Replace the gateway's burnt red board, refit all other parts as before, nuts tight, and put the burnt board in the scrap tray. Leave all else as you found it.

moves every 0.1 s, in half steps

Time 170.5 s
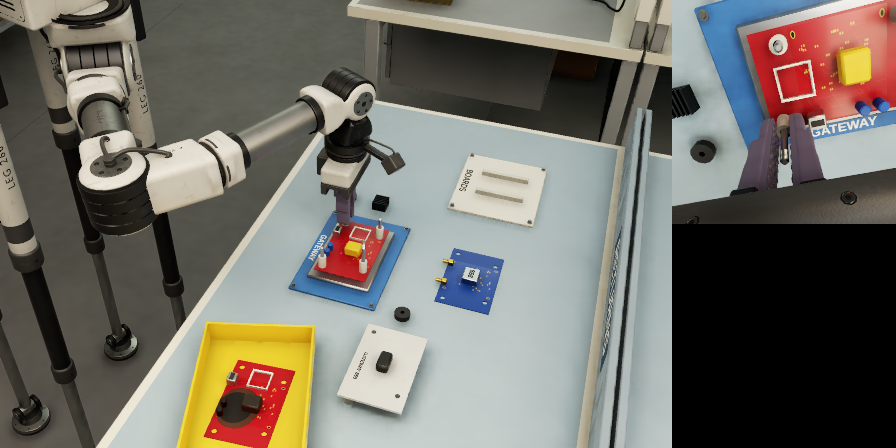C539 R507702498500600500467500406011e434649445

hold
hold
R500502500500500500511
hold
hold
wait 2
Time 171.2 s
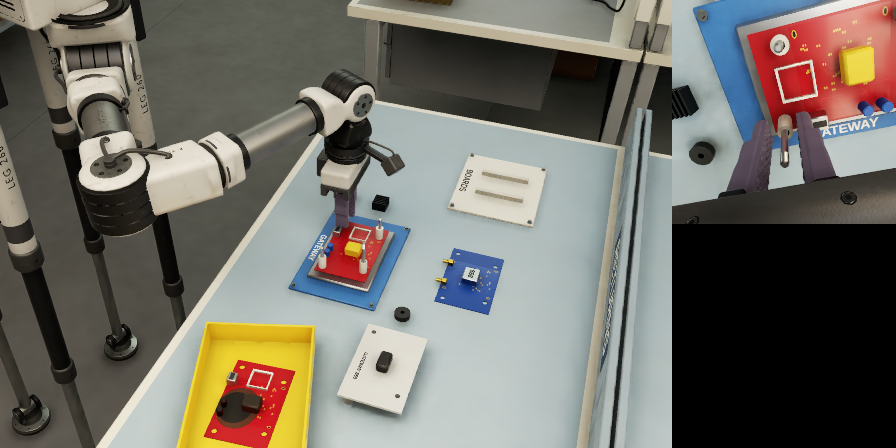C539 R507702498500600500467500406022e433649445

hold
R500490500
R500474500
R500454500
R500440500
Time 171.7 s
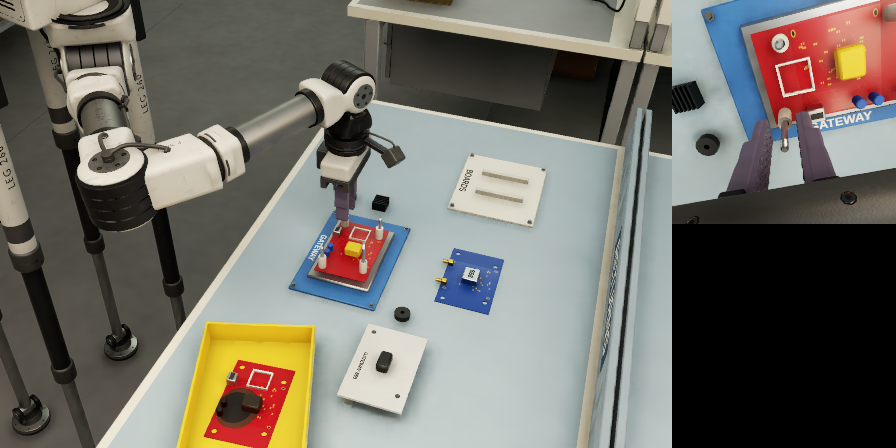C539 R507697498500600500467500406022e434647445

R505440507500500500515
R514456516
R528484532e542498515
R544514551
R552540565
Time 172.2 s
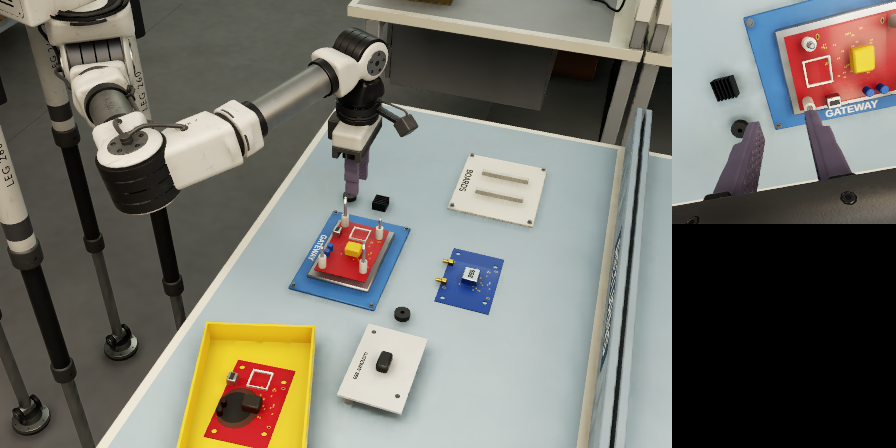C539 R513689505500600500467500406037e443643449

R552554565
R543554553
R528546534
R516530517
hold
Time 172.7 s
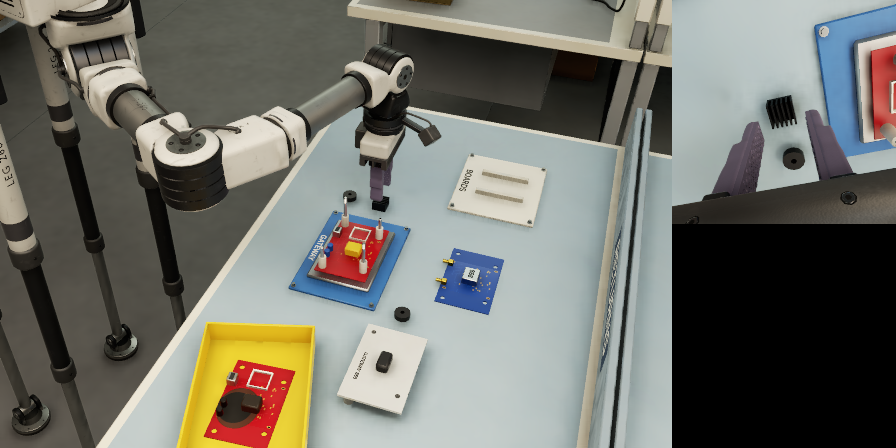C539 R523701517500600500467500406037e456648456

hold
R498500499
hold
hold
R500514500
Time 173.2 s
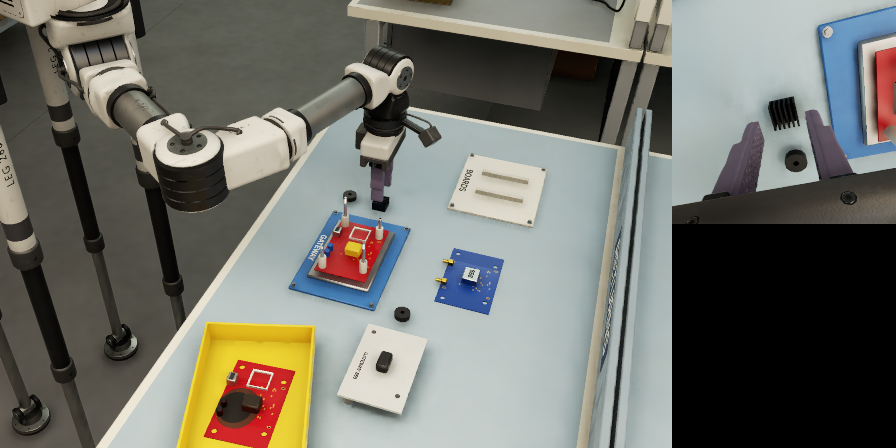C539 R523702517500600500467500406037e456648456

R502526501
R502530501
R500526500
R500516500
R500506500
